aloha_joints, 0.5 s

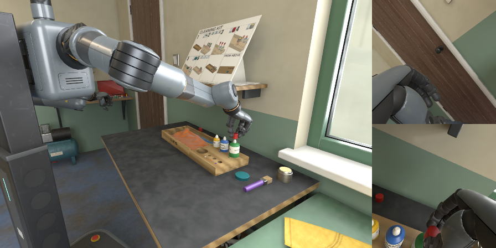R joints -34 75 11 107 54 -36 52, 453 -566 136, 13 21 -97, 85 -53 0, 14, tips 17 31 123, 25 61 125, 6 61 124, -14 43 56. L joints -20 56 -36 135 -42 -69 91, 432 262 164, 47 18 -86, -81 -30 -50, 25, tips 17 -26 123, 25 -67 124, 6 -67 124, -14 -67 121. Torso joints 728. Camera -308 -841 417, 79 54 -29, 56 -83 -1
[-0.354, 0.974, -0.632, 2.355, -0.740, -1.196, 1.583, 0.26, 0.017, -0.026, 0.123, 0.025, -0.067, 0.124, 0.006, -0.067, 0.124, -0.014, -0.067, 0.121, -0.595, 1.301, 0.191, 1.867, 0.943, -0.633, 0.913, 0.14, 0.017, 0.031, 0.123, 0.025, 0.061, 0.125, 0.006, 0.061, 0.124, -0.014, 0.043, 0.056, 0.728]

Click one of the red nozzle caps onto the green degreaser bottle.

[-0.354, 0.974, -0.632, 2.355, -0.740, -1.196, 1.583, 0.26, 0.017, -0.026, 0.124, 0.026, -0.068, 0.125, 0.006, -0.068, 0.124, -0.014, -0.068, 0.121, -0.592, 1.295, 0.183, 1.862, 0.940, -0.626, 0.909, 0.00, 0.022, 0.060, 0.112, 0.024, 0.043, 0.118, 0.006, 0.048, 0.118, -0.013, 0.042, 0.056, 0.728]
